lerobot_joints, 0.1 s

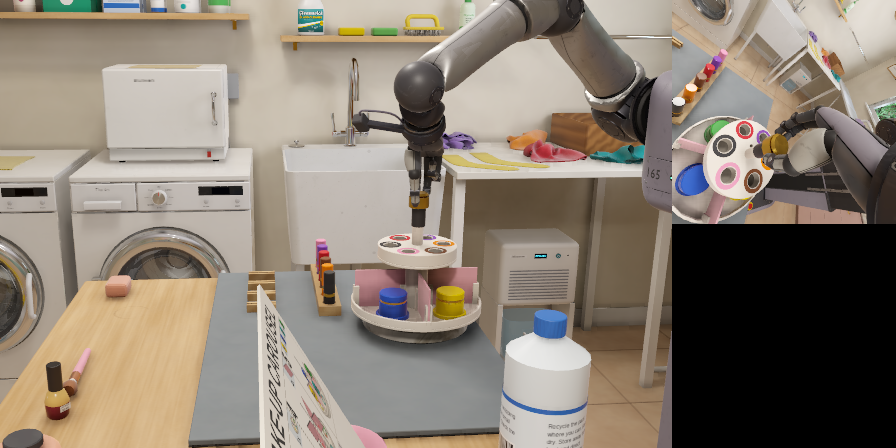R joints 134 -11 11 70 -22 -93 148, 504 -112 226, 0 0 -100, -60 -80 -1, 28, tips 13 19 105, 20 59 105, 5 60 105, -9 36 47. Torso joints 833. Base. Camera 1023 927 486, -33 -91 -26, -94 34 1
{"j1.pos": 133.6, "j2.pos": -10.9, "j3.pos": 11.2, "j4.pos": 70.3, "j5.pos": -22.2, "j6.pos": -92.7, "j7.pos": 147.6, "grip.pos": 35, "thumb_x.pos": 13.4, "thumb_y.pos": 18.8, "thumb_z.pos": 104.7, "index_x.pos": 19.8, "index_y.pos": 58.9, "index_z.pos": 105.2, "middle_x.pos": 5.0, "middle_y.pos": 60.0, "middle_z.pos": 105.5, "ring_x.pos": -8.6, "ring_y.pos": 35.9, "ring_z.pos": 47.2, "t1.pos": 832.7, "forward.pos": 0.0, "left.pos": 0.0, "turn_left.pos": 0.0}

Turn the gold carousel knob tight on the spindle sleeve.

{"j1.pos": 136.7, "j2.pos": -11.2, "j3.pos": 12.9, "j4.pos": 75.8, "j5.pos": -26.9, "j6.pos": -87.1, "j7.pos": 141.0, "grip.pos": 43, "thumb_x.pos": 13.8, "thumb_y.pos": 16.2, "thumb_z.pos": 104.6, "index_x.pos": 19.8, "index_y.pos": 62.6, "index_z.pos": 105.2, "middle_x.pos": 5.0, "middle_y.pos": 62.0, "middle_z.pos": 105.4, "ring_x.pos": -8.6, "ring_y.pos": 35.8, "ring_z.pos": 47.4, "t1.pos": 832.5, "forward.pos": 0.0, "left.pos": -0.1, "turn_left.pos": 0.0}
